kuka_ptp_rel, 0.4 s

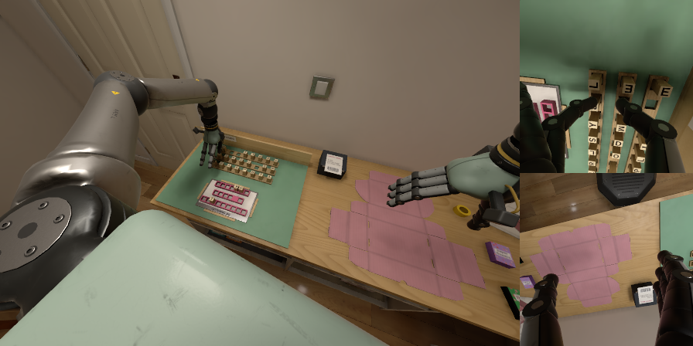R joints 143 41 -124 123 -73 35 75, 437 -211 375, 0 0 -100, 0 100 0, 126, tips 0 -75 145, 23 74 147, 0 74 147, -23 74 147. L joints 93 52 -120 63 -70 16 -69, 548 504 88, -9 -2 -100, 99 14 -9, 23, tips 0 21 145, 23 -101 131, 0 -19 146, -23 -102 129. Torso joints 794. Base. Head 28 53. Camera 121 36 713, 53 28 -80, 47 -88 0

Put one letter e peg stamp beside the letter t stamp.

R: PTP_REL {A1 0.06, A2 0.03, A3 0.05, A4 0.12, A5 -0.01, A6 0.01, A7 0.11}
L: PTP_REL {A1 -3.65, A2 -6.45, A3 -1.90, A4 -13.21, A5 1.50, A6 5.71, A7 -4.95}
L: GRIP(23.0)
